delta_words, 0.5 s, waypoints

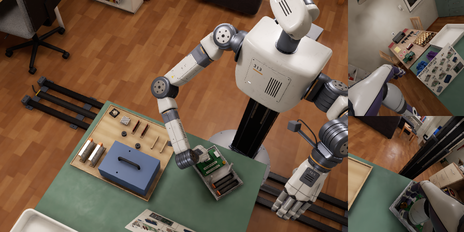R 142 1449 629, 0 100 0, 69 0 73, 17, tips 15 31 124, 24 63 125, 6 63 125, -10 41 63, -21 38 57. L 337 885 284, 0 100 0, 62 0 79, 96, tips 15 12 123, 21 -106 124, 4 -106 125, -13 -107 122, -28 -104 102. Base. Camera 1487, 2 86 51, 100 -3 0

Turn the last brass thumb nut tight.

R right 1 away 1 ccw 1 close 7t500503500i500496500m500495500r500499502l500501502 L left 1 up 1 away 1 B500500500
